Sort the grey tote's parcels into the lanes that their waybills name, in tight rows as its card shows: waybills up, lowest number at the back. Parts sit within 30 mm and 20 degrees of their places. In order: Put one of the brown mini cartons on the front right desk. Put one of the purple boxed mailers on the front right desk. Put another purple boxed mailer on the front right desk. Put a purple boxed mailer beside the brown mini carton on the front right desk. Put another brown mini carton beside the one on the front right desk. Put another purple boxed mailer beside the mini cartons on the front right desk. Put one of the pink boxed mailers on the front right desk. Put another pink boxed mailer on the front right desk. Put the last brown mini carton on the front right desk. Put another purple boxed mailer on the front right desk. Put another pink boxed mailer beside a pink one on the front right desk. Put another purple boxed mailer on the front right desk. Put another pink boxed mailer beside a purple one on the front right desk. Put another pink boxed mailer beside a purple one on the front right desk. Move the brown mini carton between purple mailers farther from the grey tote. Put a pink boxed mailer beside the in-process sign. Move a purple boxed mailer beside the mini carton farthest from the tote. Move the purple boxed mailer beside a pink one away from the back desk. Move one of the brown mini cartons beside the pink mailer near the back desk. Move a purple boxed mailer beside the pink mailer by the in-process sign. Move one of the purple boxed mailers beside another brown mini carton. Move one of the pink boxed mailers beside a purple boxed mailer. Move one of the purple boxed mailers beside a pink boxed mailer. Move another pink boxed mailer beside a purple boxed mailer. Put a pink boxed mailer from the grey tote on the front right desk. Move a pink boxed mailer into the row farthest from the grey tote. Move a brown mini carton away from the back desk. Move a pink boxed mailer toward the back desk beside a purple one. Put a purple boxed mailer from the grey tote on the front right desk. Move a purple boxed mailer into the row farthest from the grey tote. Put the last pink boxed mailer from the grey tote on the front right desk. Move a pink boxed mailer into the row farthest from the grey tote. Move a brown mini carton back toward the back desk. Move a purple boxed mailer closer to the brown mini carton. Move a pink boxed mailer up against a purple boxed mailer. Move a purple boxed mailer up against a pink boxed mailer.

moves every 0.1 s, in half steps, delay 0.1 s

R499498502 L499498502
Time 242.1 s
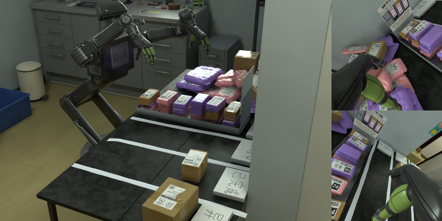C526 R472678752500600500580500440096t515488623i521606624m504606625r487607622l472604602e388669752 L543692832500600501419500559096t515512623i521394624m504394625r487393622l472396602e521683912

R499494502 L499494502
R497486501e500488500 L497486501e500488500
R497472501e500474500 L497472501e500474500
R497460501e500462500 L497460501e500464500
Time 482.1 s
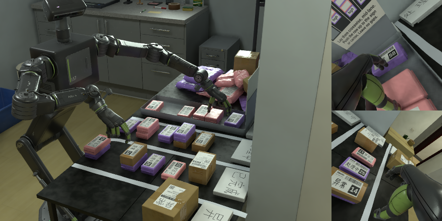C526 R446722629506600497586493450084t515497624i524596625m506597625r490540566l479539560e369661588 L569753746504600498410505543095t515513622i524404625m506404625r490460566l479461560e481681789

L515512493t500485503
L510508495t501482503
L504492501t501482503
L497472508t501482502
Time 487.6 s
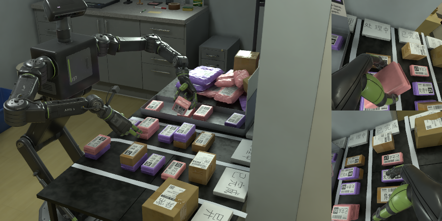C526 R460714644527552581569549446096t515491624i524603625m506603625r490540566l479539560e359668587 L511713694452552430415453523065t515492625i524412626m506412625r490458556l478458551e477671802

R512498515535510497500 L437484444476488526500
R512496515535510497500 L434486446476488526500e503508492
R512496515535512497500 L434484446476488528500
R511496517535512497500 L434484446476488528500t501466494m500518497r500499500
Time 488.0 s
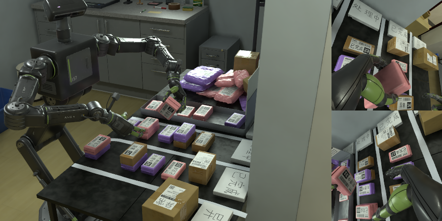C526 R463713647534529589566560455096t515491624i524603625m506603625r490540566l479539560e359672588 L497709681451529418423441525065t515492625i524412626m506412625r490458556l478458551e477674800

R511498517535510497500 L434486446476488528500
R513498517535510495500 L434484446476488528500
R511498517533510497500 L439486449479490524500
R508496513528510497500 L447488458482492521500
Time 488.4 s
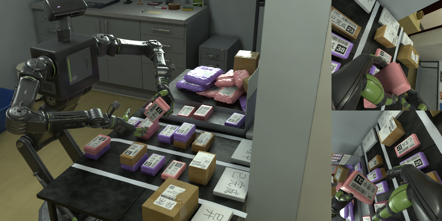C526 R466712651541508591564568465096t515491624i524603625m506603625r490540566l479539560e359678589 L486706671454508411432432529065t514492625i524412626m506412625r490457556l478458551e478679796

R505496510518506498500 L463490472488494515500
L483494488495496507500
R499498504502500501500
hold
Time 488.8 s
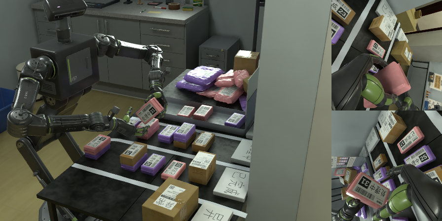C526 R467712652543500590564571470096t515491624i524603625m506603625r490540566l479539560e359681590 L481705667457501410436429530065t514492625i524412626m507412625r490457556l478458551e478684793

hold
hold
hold
L499498502
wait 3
R513506530498502499500t500506500i500493500m500494500
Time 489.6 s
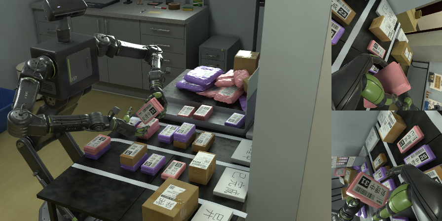C526 R467712652544500590563571469096t515491624i524603625m506603625r490540566l479539560e359681590 L482705667457501410436429530065t514492625i524412626m507412625r490457556l478458551e478684793

R527514558494502498500e552508508 Lt503466494
R533510569t500505500i500494500m500494500e555534517 Le502492501
R531506564t500505500i500494500m500494500
R519500543t500506500i500493500m500494500
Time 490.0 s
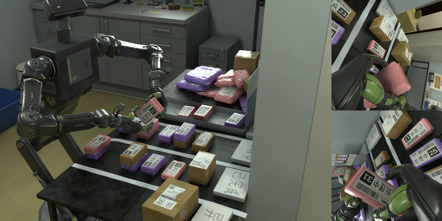C526 R474714666544502590564570468080t515499624i524593625m506595625r490540566l479539560e370686593 L482705667457501410436429530065t514492625i524412626m507412625r490457556l478458551e478683793

R505498516i500493500m500494500
Rt500505500i500494500m500495500
Rt500505500i500494500m500495500 L497498501
Rt500505500i500498500m500495500
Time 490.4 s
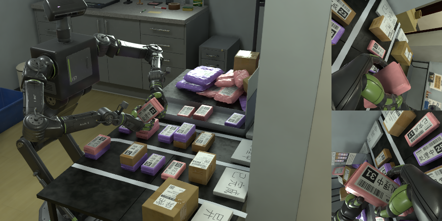C526 R474714667544502590564570467069t515504624i524587625m506588625r490540566l479539560e371688594 L482705667457501410436429530065t515492625i524412626m506412625r490457556l478458551e478683794

Rt500500501m500495500
Rt500503500i499497500m500499500
Rt501517499i499491500m500494499r500500498l500500498
Rt501530497i499485500m500488499r500500497
Rt502536495i499481499m500484498l501500497
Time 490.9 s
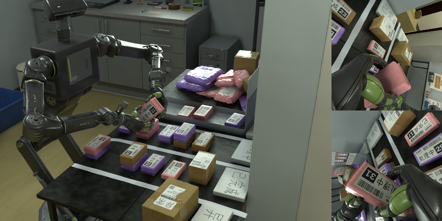C526 R474714667544502590564570467066t515506624i524587625m506587625r490540564l478539558e371688594 L482705667457501410436429530065t515492625i524412626m507412625r490457556l478458551e478683794

Rt502534495r500500497 Lt504466494
Rt502535494i498480498m500483497r500500497l501501497
hold
Rr500500497l500500498
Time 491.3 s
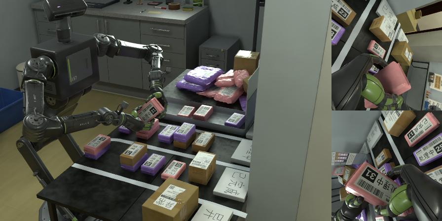C526 R474714667544502590564570467065t515507625i524587625m506587625r490540560l479540554e371688594 L482705667457501410436429530065t515492625i524412626m507412625r490457556l478458551e478683794

Ri499480498l500500498 Lt503469495i499516499m499517497
Lt501486499i499507500m500508499
Rr500501497l500501498 L499498504t500501500i500499500m500499500
L500498506t500502500i500497500m500497500
Lt500504500i500495500m500496500
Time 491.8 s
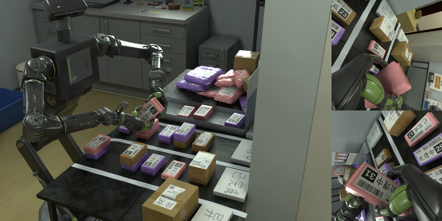C526 R474714667544502590564570467065t515507625i524586625m507587625r490541557l478541552e371688594 L482705668457501410436429530069t515495625i524410625m507410625r490457556l478458551e478682794

Rm499483497r500501499l500501499 L504496514t500513499i500491500m500488500r500501502l500501501
L513498530t500511500i500491500m500490500r500502506l501502505
R494496492 L521498550t500507500i500496500m500496500r500501505l500502504
R488496481498500499500r499501499 L528498565r500501503l501502506
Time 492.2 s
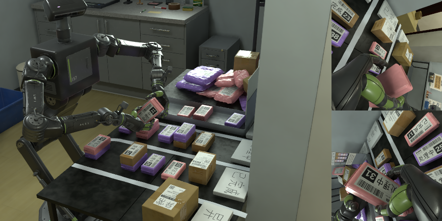C526 R474714665544502590564570467065t515507624i524586625m506587625r490542557l478542551e371687594 L486705676457501410436429530090t515506624i524401626m507401625r490459561l478460555e476679799

R489498483491498501500 L536498567505504491500t500499500r500500502
R495498496480494502500 L540498562515508482500t500499500r500500502l501501504
R502498505472490501500 L539500558521512476500r500500502
R504498508468488502500 L542500557522512474500r500500502
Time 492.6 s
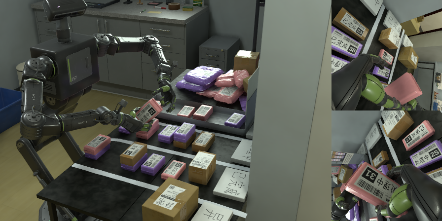C526 R473715664540514590565565461065t515507624i524586625m506587625r490542556l478542551e371684593 L493706688453514413430434527088t515505624i524402626m507402625r490459563l479461559e472673808

R504500508466488501500 L542500557522512474500r500500502
R503498510466488501500e534474501 L541498559522512472500r500500502
R502498511465488503500e535472502 L539500558524512472500
R502498511465488503500e537474504 L540500556524512474500r500501501
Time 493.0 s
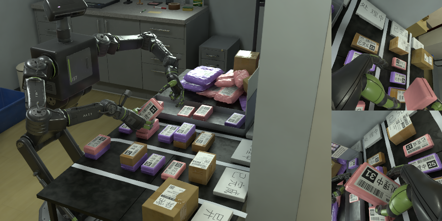C526 R474716666531540586568554451065t515507624i524586625m506587625r490542556l478542551e378678593 L504707702451540423419446523088t515505625i524402626m507402625r490459565l479461559e470669812

R503500510466488501500e536474506 L540500556524512474500
R503500510464488500500 L540500556522512474500
R503498510464488500500 L540500556522512472500
R502498511465488503500 L538502555524512472500
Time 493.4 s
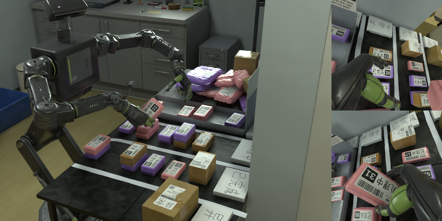C526 R475717668524559577573542445065t515507624i524586625m506587625r490542556l478542551e386673595 L512709714454559434412458523088t515505625i524402626m507402625r490460566l479461559e468666814

R501500511465488503500 L538504555524512474500
R503500510466488501500 L538506555522512474500
R502500511466488501500 L538508555522512472500
R502500511466488501500 L536508555524510472500
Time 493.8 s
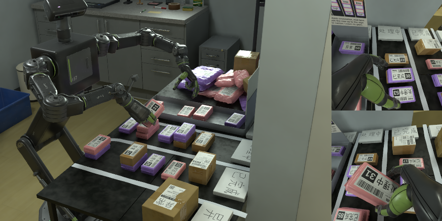C526 R476718669517578561577528443065t515507624i524586625m506587625r490542556l478542551e395668598 L521711726462578449408472526088t515505625i524402626m507402625r490460566l479461559e467665816

R502500511466488501500 L536510555524510474500
R501502511465488503500e545466528 L536512555522512474500
R502502511465488503500 L538514555522512472500
R502502511466488501500 L538514555524512472500
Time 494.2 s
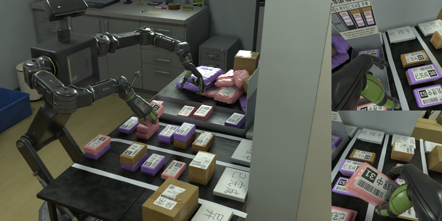C526 R476719671511591540582514445065t515507624i524586625m506587625r490542556l478542551e404662604 L531715739475591467406486530088t515505625i524402626m507402625r490460566l479461559e465664818

R501502511466488501500 L536514555524512474500
R501502511464488500500 L534514554522512474500
R502502513466488501500 L536514555522510472500
R502502513466488501500 L536514555522510472500
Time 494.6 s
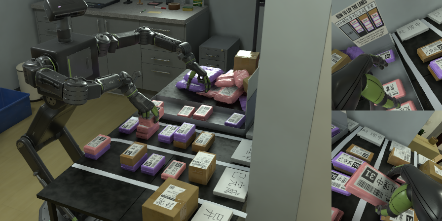C526 R477721673507599513587500452065t515507624i524586625m506587625r490542556l478542551e412657612 L541719754495599486407500538088t515505625i524402626m507402625r490460566l479461559e463664819

R501502511470490502500 L530512547521510476500
R499502508474492502500e529480538 L524510540517508481500
R499500504483494500500 L515504524511506487500
L505500510
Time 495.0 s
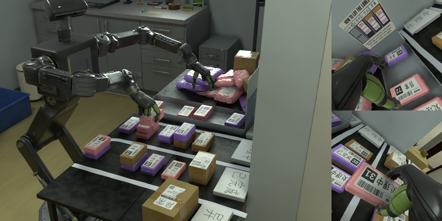C526 R478722674506600497590493457065t515507624i524586625m506587625r490542556l478542551e418654619 L547722761506600497410507543088t515505625i524402626m507402625r490460566l479461559e462664820

hold
hold
hold
hold
